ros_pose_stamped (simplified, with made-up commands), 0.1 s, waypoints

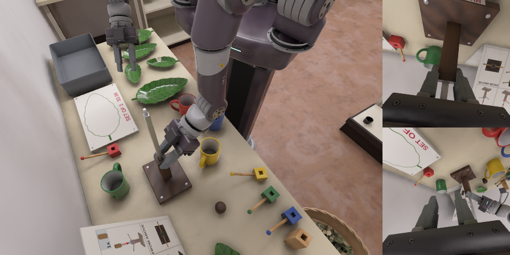R 367 -206 236, 50 50 -71, -70 71 1, 35. L 505 85 140, 67 -25 -70, 34 94 0, 31. Base. Camera 644 333 694, -42 -38 -82, -65 76 -2
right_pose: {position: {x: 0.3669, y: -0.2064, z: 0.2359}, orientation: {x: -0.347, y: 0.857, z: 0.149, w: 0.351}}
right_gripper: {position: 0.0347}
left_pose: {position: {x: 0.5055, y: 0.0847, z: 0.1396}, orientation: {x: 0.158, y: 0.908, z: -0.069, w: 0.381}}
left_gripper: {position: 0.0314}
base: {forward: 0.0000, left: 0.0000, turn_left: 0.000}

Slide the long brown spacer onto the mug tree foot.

right_pose: {position: {x: 0.3667, y: -0.2069, z: 0.2360}, orientation: {x: -0.347, y: 0.857, z: 0.149, w: 0.351}}
left_pose: {position: {x: 0.5047, y: 0.0832, z: 0.1397}, orientation: {x: 0.160, y: 0.908, z: -0.069, w: 0.381}}
left_gripper: {position: 0.0524}
base: {forward: 0.0005, left: -0.0007, turn_left: 0.001}
